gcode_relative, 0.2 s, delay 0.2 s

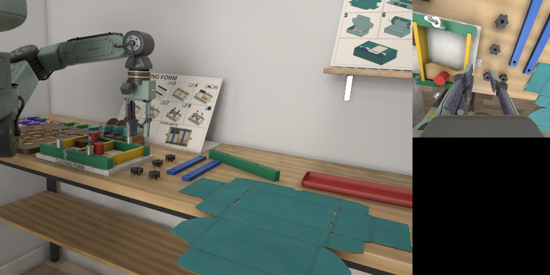R 582 -134 966, 1 -1 -100, 18 -98 1, 34. Base. Camera -202 -747 1173, 87 44 -22, 46 -89 6

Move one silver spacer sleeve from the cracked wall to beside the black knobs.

G91 G1 X-28.4 Y33.0 Z5.3 A0.0 B0.1 C2.7 S33.5
